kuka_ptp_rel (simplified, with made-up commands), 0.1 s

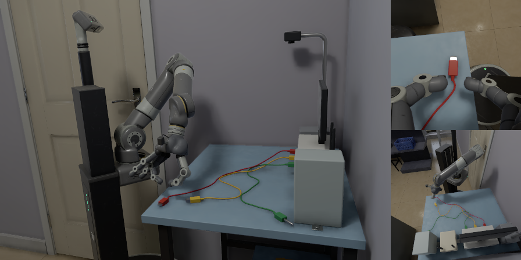R joints -2 42 -99 128 -140 -54 -38, 39 -423 61, -41 -21 -89, -53 85 5, 25, tips 0 -25 158, 30 125 156, 0 23 160, -30 125 157. Torso joints 650. Camera -352 -1401 505, 46 86 -24, 87 -48 -6

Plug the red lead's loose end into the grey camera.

PTP_REL {A1 0.56, A2 0.14, A3 1.08, A4 0.63, A5 0.28, A6 1.31, A7 -0.50}
GRIP(24.9)
